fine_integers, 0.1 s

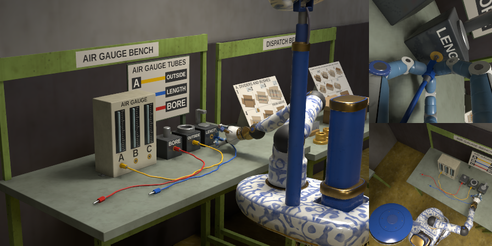R 659 -311 904, 95 0 -32, 16 -86 48, 13, tips 0 -15 132, 12 7 133, -13 7 132. Base. Camera -986 1685 1671, 66 -71 -26, -73 -68 0
65893,-31126,90354,22495,6152,16050,1324,0,-1537,13227,1221,700,13296,-1258,706,13231,0,0,0

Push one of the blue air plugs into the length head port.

66060,-31103,90368,22612,6128,15907,0,0,53,12086,-779,-446,11403,927,-532,11386,27,-6,5
